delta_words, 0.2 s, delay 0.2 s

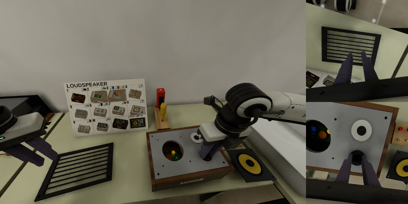R 205 399 177, 0 100 0, 99 0 16, 26. L -349 355 141, 0 100 0, -86 0 -50, 24. Base. Camera 1306, 0 63 77, 100 0 0

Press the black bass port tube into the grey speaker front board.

R down 19 tipaway 0 B500500500
